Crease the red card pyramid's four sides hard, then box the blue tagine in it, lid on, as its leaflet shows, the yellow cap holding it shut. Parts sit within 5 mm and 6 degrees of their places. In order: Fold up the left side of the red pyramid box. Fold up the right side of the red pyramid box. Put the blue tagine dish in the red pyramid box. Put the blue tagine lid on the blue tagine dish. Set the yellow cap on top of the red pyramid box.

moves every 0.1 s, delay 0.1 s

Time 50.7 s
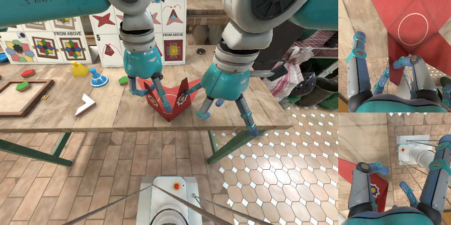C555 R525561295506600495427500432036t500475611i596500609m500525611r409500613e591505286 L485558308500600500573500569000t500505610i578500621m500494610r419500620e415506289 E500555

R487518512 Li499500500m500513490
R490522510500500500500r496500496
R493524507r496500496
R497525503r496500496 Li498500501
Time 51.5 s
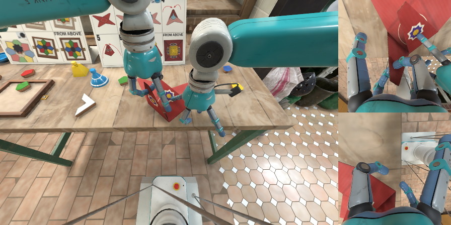C555 R520580300506600495427500432036t500475611i596500609m500525611r401500606e584511284 L485558308500600500573500569000t500505610i576500622m500494610r419500620e415506289 E500555

R507510492r499500498
R505508495
R503507497
R502508498r501500500
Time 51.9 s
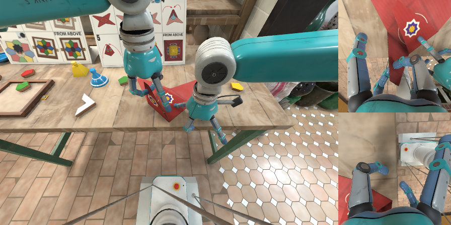C555 R523585297505600495427500432036t500475611i596500609m500525611r399500604e587514281 L485558308500600500573500569000t500505610i575500622m500494610r419500620e415506289 E500555

R501506499r502500501
Rr504500503
Rr505500504
Rr506500504
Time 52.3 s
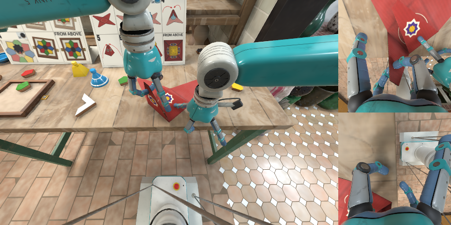C555 R523586297503600497427500432036t500475611i596500609m500525611r398500603e588514280 L485558308500600500573500569000t500505610i575500622m500494610r419500620e415506289 E500555

Rr506500504
Rr506500504
Rr506500504
Rr506500504
Rr506500504
Rr506500504
Rr506500504
Rr506500504
Rr506500504
Rr506500504
Rr506500504
Rr506500504
Rr506500504
Rr506500504 Lt500495497m500513489
Rr506500504
Rr506500504
Rr506500504
Rr506500504
Rr506500504
Rr506500504
Rr506500504
Rr506500505
Rr506500505
Rr506500505
Rr506500504
Rr506500504
Rr506500504
Rr506500504
Rr506500504
Rr506500504
Rr506500504
Rr506500504
Rr506500504
Rr506500504
Rr506500504
Rr506500504
Rr506500504
Rr506500504
Rr506500504
Rr506500504
Rr506500504
Rr506500504
Rr506500504
Rr506500504
Rr506500504
Rr506500504
Rr506500504
Rr506500504
Rr506500504
Rr506500504
Rr506500504
Rr506500504
Rr506500504
Rr506500504
Rr506500504
Rr506500504
Rr506500504
Rr506500504
Rr506500504
Rr506500504
Rr506500504
Rr506500504
Rr506500504
Rr506500504
Rr506500504
Rr506500504
Rr506500504
Rr506500504
Rr506500504
Rr506500504
Rr506500504
Rr506500504
Rr506500504
Rr506500504
Rr506500504
Rr506500504
Rr506500504
Rr506500504
Rr506500504
Rr506500504
R501502499r506500504
R501497499r506500504
R502491498r506500504
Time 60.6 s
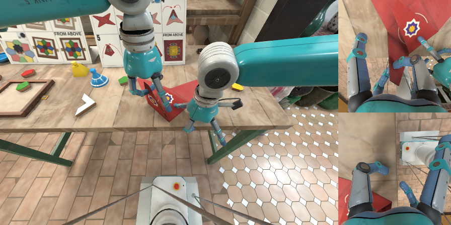C555 R523586297503600497427500432036t500475611i596500609m500525611r399500604e588514281 L485558308500600500573500569000t500505610i575500622m500494610r417500619e415506289 E500555

R505490495r504500503
R508492492r502500500
R510494490r500500498
R511496488r499500497
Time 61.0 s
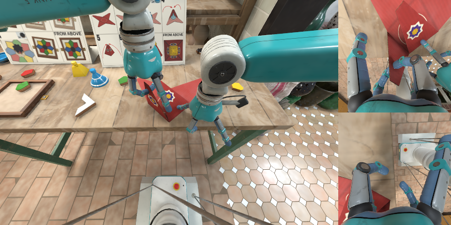C555 R526583294505600495427500432036t500475611i596500609m500525611r407500611e591513280 L485558308500600500573500569000t500505610i575500622m500494610r417500619e415506289 E500555

R514494485r497500497
R517490482500500500500r494500495
R522484478501500501500
R526479474r497500497 Lt500495498m500514488r498500499
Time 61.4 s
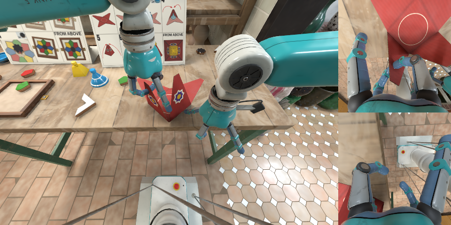C555 R532579287505600495427500432036t500475611i596500609m500525611r406500611e600511277 L485558308501600500573500569000t500505610i575500622m500494610r417500619e415506289 E500555

R526478473501500501500r498500498e531493485
R523480475
R518484480r498500498
R513489487500500500500r497500497
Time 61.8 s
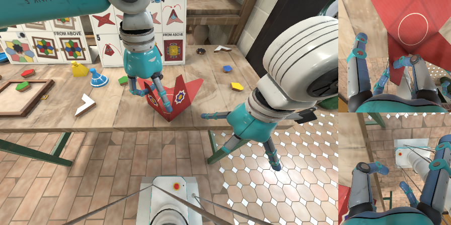C555 R543570276504600496427500432036t500475611i596500609m500525611r405500610e612508271 L485558308500600500573500569000t500506611i575500622m500495610r416500618e415506289 E500555

R507494493
R502498498500500500500
hold
Rr498500498
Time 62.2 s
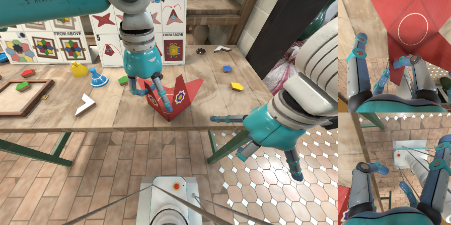C555 R545568273504600497427500432036t500475611i596500609m500525611r406500610e614507270 L485558308501600500573500569000t500506611i575500622m500495610r415500618e415506289 E500555

Lt500494496m500513489
L502501502
Rr497500497 L504501504
L507501507
Rr498500498 L509502509
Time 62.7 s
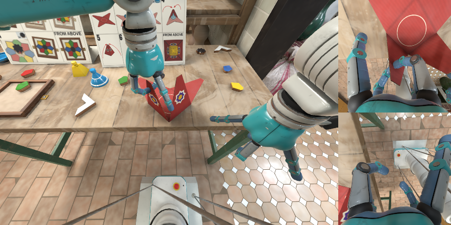C555 R545568273504600496427500432036t500475611i596500609m500525611r406500610e614507270 L487558310500600500573500569000t500506610i575500622m500495609r415500618e417505290 E500555

L509502509
L508501508m500512491
L506500507
L504498505500501500500
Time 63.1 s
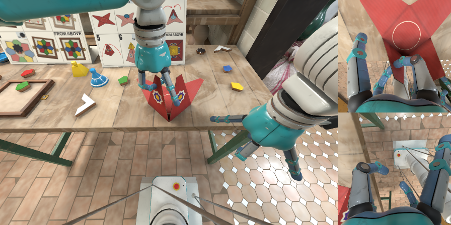C555 R545568273504600496427500432036t500475611i596500609m500525611r406500611e614507270 L491558313500600499573500569000t500506611i575500622m500495609r415500618e421504291 E500555

Rr498500498 L502498502500502500500
L500498501500504500500
L499499501500507500500t500492495
Rr498500498 L498499502500509500500
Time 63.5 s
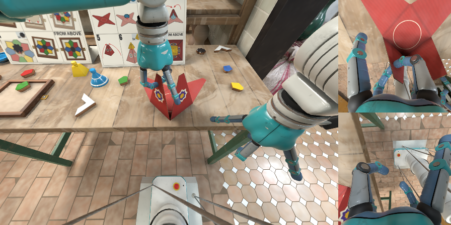C555 R545568273504600496427500432036t500475611i596500609m500525611r407500612e614507270 L491558314500600499577501564000t500506611i575500622m500496609r415500618e422503291 E500555

L497499502500511500500
L497499503500513500500
Rr498500498 L497499504500515500500
Rr496500496 L496499504500517500500
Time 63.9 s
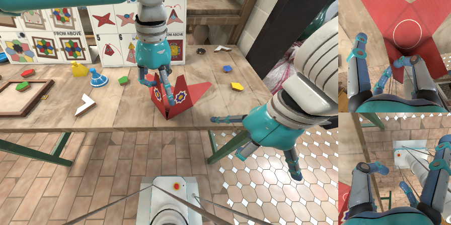C555 R545568273504600496427500432036t500475611i596500609m500525611r408500612e614507270 L490558316499600499588501548000t500506611i575500622m500495610r415500618e421501292 E500555

L497499505500518500500
L498499505500519500500
L498499505500519499500
L498499505500518499500t500492494m500511492
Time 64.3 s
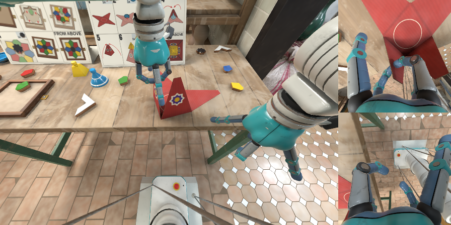C555 R545568273504600496427500432036t500475611i596500609m500525611r408500612e614507270 L489558318500600500598500521000t500506611i575500622m500495610r415500618e420498294 E500555

L499499505500518500500
L500499505500518500500
L500499506500518500500e503499501
L500499506500518500500
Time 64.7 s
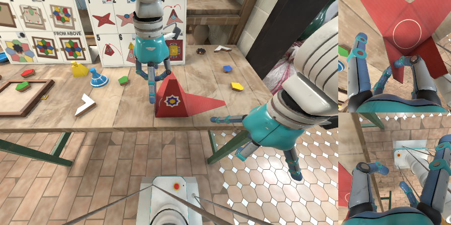C555 R545568273504600496427500432036t500475611i596500609m500525611r408500612e614507270 L488558321499600500600501493000t500506611i575500622m500495610r415500618e421496295 E500555

L501499505499518500500
L502499505500519500500
L502499505500519500500
L502499505500518500500
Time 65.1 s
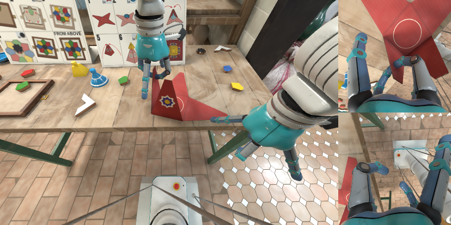C555 R545568273504600496427500432036t500475611i596500609m500525611r408500612e614507270 L489558324499600500594501465000t500506611i575500622m500495610r415500618e423494296 E500555

L503499505500518500500
L503499504500518500500
L503499504499518500500
L504499504499518500500
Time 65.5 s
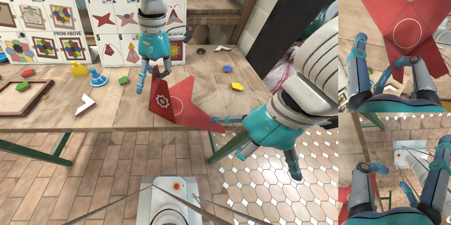C555 R545568273504600496427500432036t500475611i596500609m500525611r408500612e614507270 L490558326499600500583501444000t500506611i575500622m500495610r415500618e424493296 E500555

L505499504500518499500
L505499504500518499500
L505499503500518500500
L505499503500518500500t500492493
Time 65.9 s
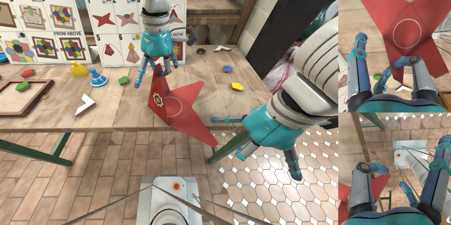C555 R545568273504600496427500432036t500475611i596500609m500525611r408500612e614507270 L493558328500600500561500421000t500506611i575500622m500495610r415500618e428490297 E500555

L505499503500519500500
L506499502500519500500
L506499501500518500500
L506499501500518500500
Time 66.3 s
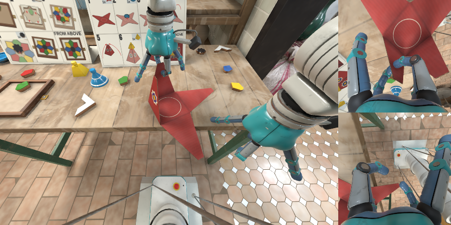C555 R545568273504600496427500432036t500475611i596500609m500525611r408500612e614507270 L495558329500600500536501407000t500505611i575500622m500495610r415500618e431489298 E500555

L507499501500518500500
L507499500500518500500m500510493
L507499499499518500500
L506499499499518500500
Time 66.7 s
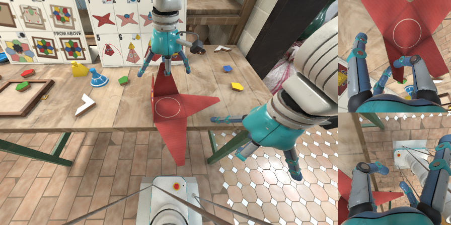C555 R545568273504600496427500432036t500475611i596500609m500525611r408500612e614507270 L498558329500600500509500400000t500505611i575500622m500495610r415500618e434488298 E500555

L507499499500518500500
L507499499500519500500
L506499498500519500500
L506499497500518500500
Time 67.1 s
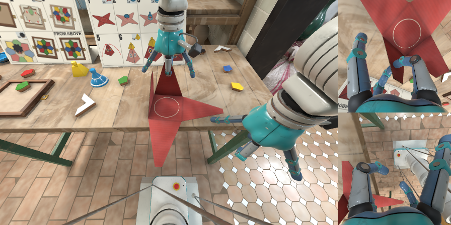C555 R545568273504600496427500432036t500475611i596500609m500525611r408500612e614507270 L501558329500600500481500402000t500505611i575500622m500495610r415500618e437487298 E500555

L507499496500518500500
L507499496500518500500
L507499496500518500500
L506499496500518500500
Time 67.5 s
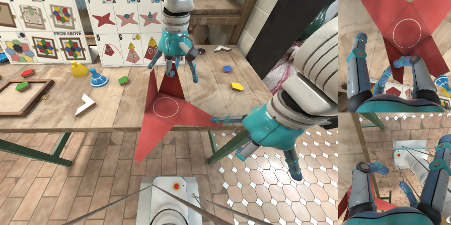C555 R545568273504600496427500432036t500475611i596500609m500525611r408500612e614507270 L504558328500600501454501411000t500505611i575500622m500495610r415500618e439486298 E500555

L505499496500516500500
L504499496500514500500t500492492
L503499496500512501500
L503499497499510501500
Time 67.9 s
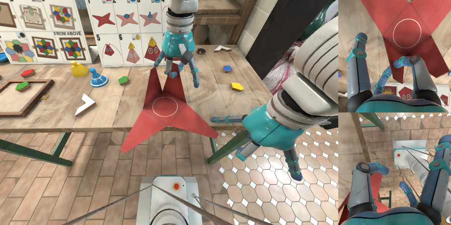C555 R545568273504600496427500432036t500475611i596500609m500525611r408500612e614507270 L506558326500600501436501423000t500505611i575500622m500495610r415500618e441486298 E500555

L502499497499507500500
L501499498500505500500
L500499499
hold
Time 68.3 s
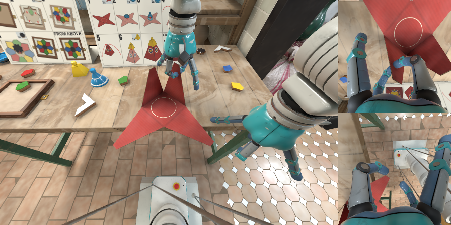C555 R545568273504600496427500432036t500475611i596500609m500525611r408500612e614507270 L506558326500600500430500429000t500505611i575500622m500495610r415500618e442486298 E500555

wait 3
L500499498
Le499503499
hold
hold
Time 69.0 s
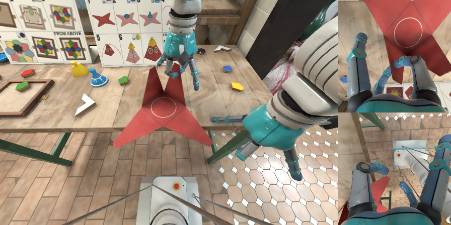C555 R545568273504600496427500432036t500475611i596500609m500525611r408500612e614507270 L506558325500600500430500429000t500505611i575500622m500495610r415500618e441486297 E500555

hold
Lt500495496m500505497
L500498499t500500501m500501500
Lt500502500m500499500
Lt500503500m500497500
Lt500504499m500496500
Lt500508499i506500497m500491500r497500498
Lt500515500i512500494m500484500r494500496
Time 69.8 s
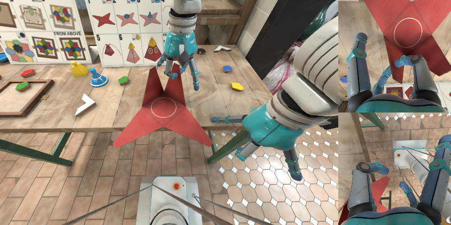C555 R545569273504600496427500432036t500475611i596500609m500525611r408500612e614507270 L506558325500600500430500429004t500509611i575500622m500492610r415500618e441486297 E500555

Lt500514501i515500491m500485500r492500494
Li513500491m500489501r493500495
Lt500504500i508500494r494500495
Li506500495r497500497
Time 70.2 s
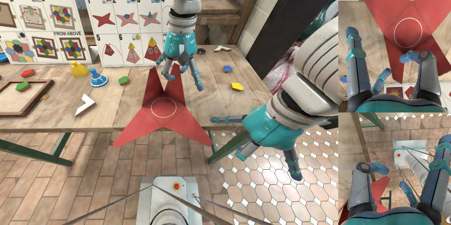C555 R545569273504600496427500432036t500475611i596500609m500525611r408500612e614507270 L506558325500600500430500429033t500524612i589500614m500477611r409500613e441486297 E500555

Li506500495r497500497
Li503500497r497500497
Li503500497
Lr496500497
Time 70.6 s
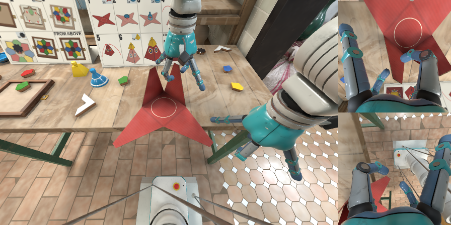C555 R545569273504600496427500432036t500475611i596500609m500525611r408500612e614507270 L506558325500600500430500429036t500525611i594500610m500476611r409500613e441486297 E500555

L500498499
hold
Lr497500497
Lr497500497
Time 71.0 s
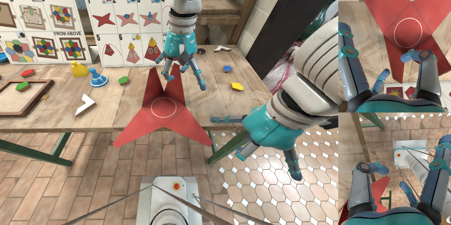C555 R545569273504600496427500432036t500475611i596500609m500525611r408500612e614507270 L506558325500600500430500429036t500525611i596500609m500476611r406500611e441486297 E500555

hold
Lr498500498
R496500501 L499493499
R489502505498499498500 L500484499
R480506511496498496500 L500477499r498500498
R471509517495498495500 L499472498
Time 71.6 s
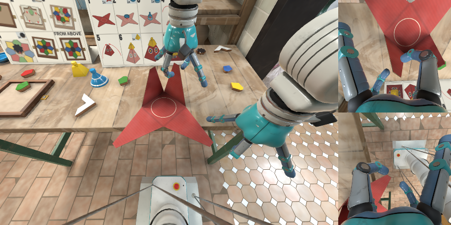C555 R541570276506600494428500431036t500475611i596500609m500525611r408500612e608509274 L506552325500600500430500429036t500525611i596500609m500476611r407500612e440483299 E500555

R469510518495498495500 L497474497500499500500
R473509516495498495500 L496483495500497500500r498500498
R480510511497499496500 L496490494500495500500
R488514506 L497494495500494500500r498500498
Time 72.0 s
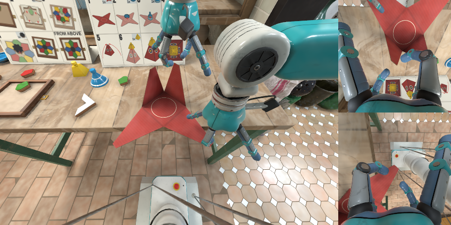C555 R529575283514598487430501429036t500475611i596500609m500525611r408500612e592512281 L505545324500600501433500426036t500525611i596500609m500476611r409500613e437479300 E500555

R495516503500500500500 L496496496500493500500r498500498
R499515500 L496497496500492500500
R499513499 L495497495500491500500
R499512499 L494497493500490500500r496500497
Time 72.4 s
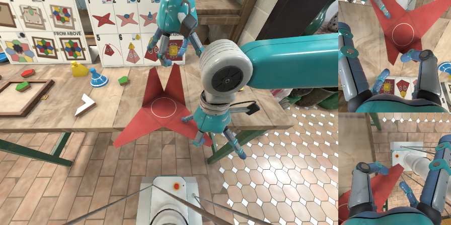C555 R528582284514598487430501429036t500475611i596500609m500525611r408500612e589514280 L503544322500600501441500419036t500525611i596500609m500476611r410500614e435479300 E500555

R500508499r496500496 L492498492500488500500
R501506499 L490499491500486500500e487506499
Rr502500502 L489499490500484500500r497500497
Rr502500502 L487499490500483500500r497500497
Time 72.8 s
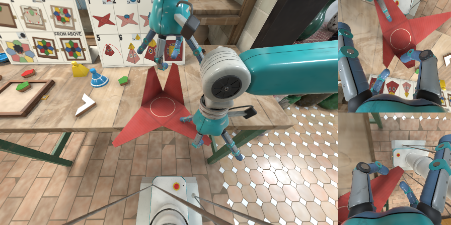C555 R528584284512599489430501429036t500475611i596500609m500525611r404500608e590515279 L499543318500600501461500408036t500525611i596500609m500476611r406500611e429480300 E500555

R501503499r502500501 L487499489500482500500r497500497
Rr501500500 L487499488500482500500
Rr501500500 L487499488500482500500
Rr502500501 L487498489500482500500
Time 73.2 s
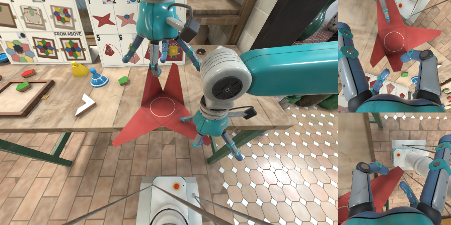C555 R528584284512599489430501429036t500475611i596500609m500525611r403500608e590515279 L493543313500600500487500401036t500525611i596500609m500476611r407500611e422482300 E500555

Rr502500501 L487498489500482500500
Rr502500501 L487499488500482500500
Rr502500501 L487499488500482500500
R501503499497500497500r502500501 L488499489500482500500
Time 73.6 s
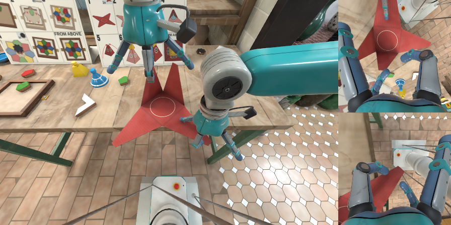C555 R528584284512599489430501429036t500475611i596500609m500525611r404500608e590515279 L487543308500600500515500401036t500525611i596500609m500476611r407500611e415483299 E500555

Rr502500500 L488499489500482500500
Rr502500500 L487499489500481500500
Rr502500500 L487500488500482500500
Rr502500500 L487500488500482501500
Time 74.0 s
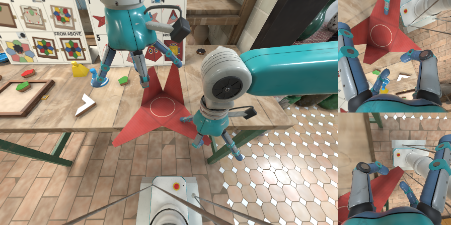C555 R528584284512599489430501429036t500475611i596500609m500525611r404500608e590515279 L482543304500600500539500408036t500525611i596500609m500476611r407500611e411484297 E500555

Rr502500499 L488501489500482500500
Rr501500499 L488502489500482500500e488511493
Rr500500498 L486504487500483500500e487511492
Rr499500497 L483506484500486501500
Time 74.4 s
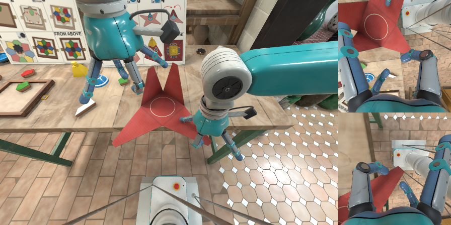C555 R528584284512599489430501429036t500475611i596500609m500525611r403500608e590515279 L476544298500600500565500424036t500525611i596500609m500476611r407500611e403488294 E500555

Rr499500496 L477512478499491501500
Rr498500496 L471521471498497502500
Rr498500495 L469527468498500502500
Rr497500495 L469529468498500502500
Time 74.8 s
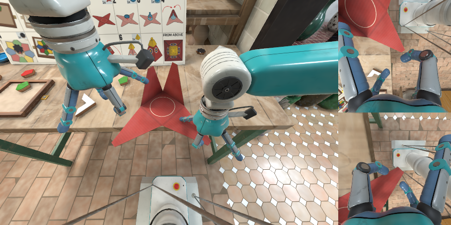C555 R528584284512599489430501429036t500475611i596500609m500525611r401500606e590515279 L466551288498600498571501430036t500525611i596500609m500476611r407500611e396491290 E500555

Rr497500494 L469530468498500502500
Rr497500494 L469530468498500502500
Rr498500495 L469530468498500502500
Rr499500496 L469530468498500502500
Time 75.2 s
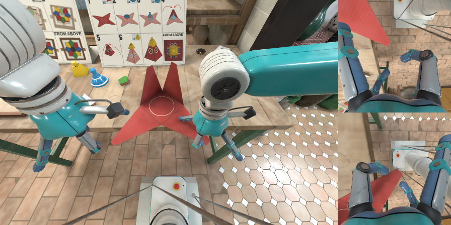C555 R528585284513598488430501429036t500475611i596500609m500525611r398500602e589515279 L451567273495600495571500430036t500525611i596500609m500476611r407500611e382499277 E500555

Rr500500497 L470530469
Rr500500498 L472530470499500501500
R500500500r501500498 L476528475
Rr501500498 L483524483500501499500
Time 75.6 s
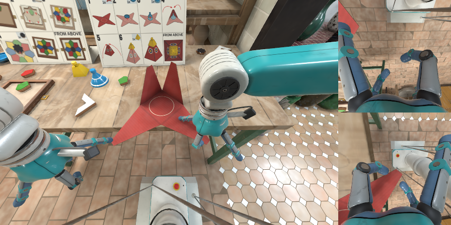C555 R528585284513598488430501429036t500475611i596500609m500525611r398500602e589515279 L439580260493600494571500430036t500525611i596500609m500476611r407500611e373503265 E500555

Rr501500499 L490524490501501499500
Rr501500499 L497527497502500499500
Rr501500499 L501525501502500498500
Rr501500499 L502521502
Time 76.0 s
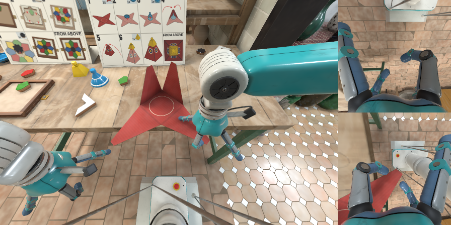C555 R528585284513598488430501429036t500475611i596500609m500525611r398500602e589515279 L437592258495600496571500430036t500525611i596500609m500476611r407500611e373507260 E500555

Rr501500499 L501513502501500499500
Rr502500499 L500505501
Rr502500499
Rr502500499 L500499499
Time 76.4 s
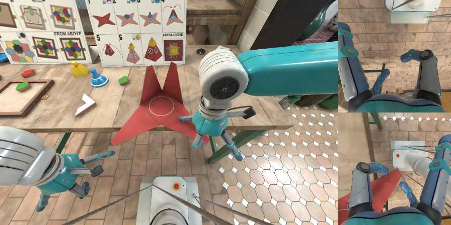C555 R528585284513598488430501429036t500475611i596500609m500525611r398500603e589515279 L437595259496600497571500430036t500525611i596500609m500476611r407500611e374509260 E500555

Rr502500499
Rr502500499
R501502499r502500500
Rr502500500
Rr502500500
Rr502500500
Rr502500500
Rr502500500
Rr502500500 L500502502
Rr502500500 L500507507501500499500
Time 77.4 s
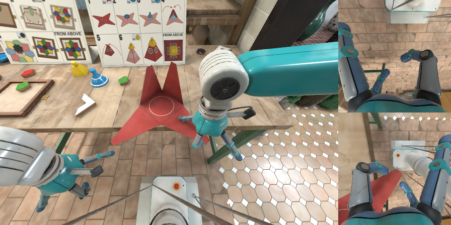C555 R528585284513599488430501429036t500475611i596500609m500525611r398500603e589515279 L437596259496600497571500430036t500525611i596500609m500476611r407500611e374509260 E500555

Rr503500500 L502509511
Rr503500500 L505508512502500499500
Rr503500500 L508504513502500498500
Rr503500501 L510501512502500498500
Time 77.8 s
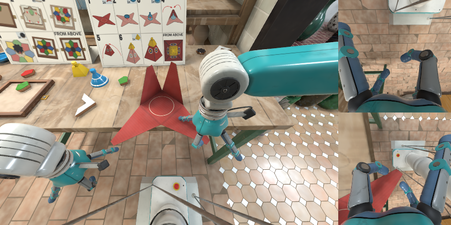C555 R528585284513599488430501429036t500475611i596500609m500525611r398500603e589515279 L439600264498600499571500430036t500525611i596500609m500476611r407500611e376510261 E500555

Rr503500501 L508500509
Rr503500501
Rr503500501 L501494500
Rr503500501 L500486499
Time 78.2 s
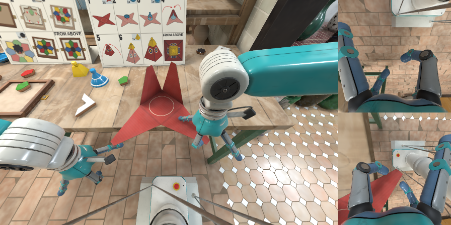C555 R528585284513599488430501429036t500475611i596500609m500525611r399500603e589515279 L441600266499600500571501430036t500525611i596500609m500476611r407500611e377511262 E500555

Rr503500501 L500480500
Rr503500501 L500476500
Rr503500501 L501474500
Rr503500501 L502473502
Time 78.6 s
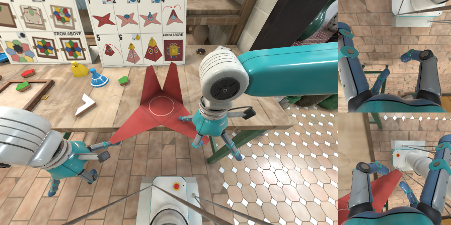C555 R528585284513599488430501429036t500475611i596500609m500525611r399500603e589515279 L441591266499600500571501430036t500525611i596500609m500476611r407500611e375508263 E500555

Rr503500501 L504472504
Rr503500501 L506470505
Rr503500501 L508469508
Rr503500501 L510468511
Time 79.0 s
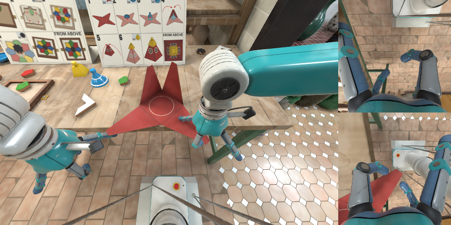C555 R528585284513599488430501429036t500475611i596500609m500525611r399500603e589515279 L444577269499600500571501429036t500525611i596500609m500476611r407500611e374501268 E500555

Rr503500501 L513469513499500500500
Rr503500501 L516472515498500502500
Rr503500501 L519475519497500503500
Rr503500501 L520480521497500503500
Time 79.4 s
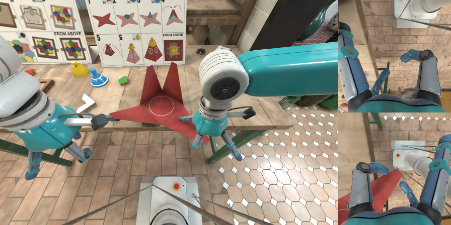C555 R528585284513599488430501429036t500475611i596500609m500525611r399500603e589515279 L450564276497600498571501429036t500525611i596500609m500476611r407500611e380497277 E500555

Rr503500501 L521484521497500502500
Rr503500501 L521489521498500502500
Rr503500501 L521493522
Rr503500501 L521498521
